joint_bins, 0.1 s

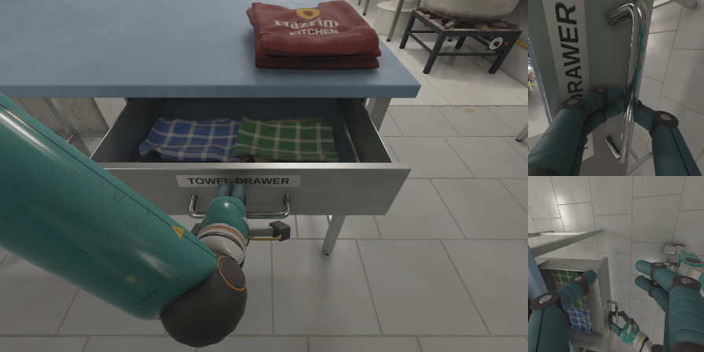R joints 64 86 -70 127 74 -66 -120, 385 -300 897, 21 4 -98, -98 -1 -21, 50, tips 0 -34 146, 12 33 147, -12 33 147. L joints 71 17 -121 88 1 -79 136, 467 50 695, 85 0 -53, -53 0 -85, 0, tips 0 7 143, 12 2 142, -12 1 141. Torso joints 489. Base. Head 0 46. Camera 188 0 1047, 70 0 -72, 0 -100 0

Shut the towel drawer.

128 128 128 128 128 128 128 101 128 128 128 128 128 128 128 128 128 129 128 129 122 129 134 127 0 128 128 128 128 128 128 128 128 128 128 128 128 128 128 128
